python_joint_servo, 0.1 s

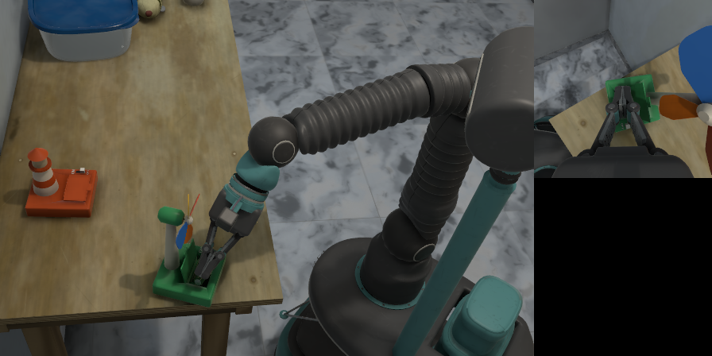R joints -62 -4 101 19 50 -55, 251 491 61, 4 61 -79, 94 26 24, 0. Torso joints 155. Camera -97 924 867, 35 -59 -72, -80 -60 10
arm.servo_j([-1.090, -0.076, 1.768, 0.330, 0.865, -0.967])
arm.gripper.move(0.000)
torso.move(0.155)

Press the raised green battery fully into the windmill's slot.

pass
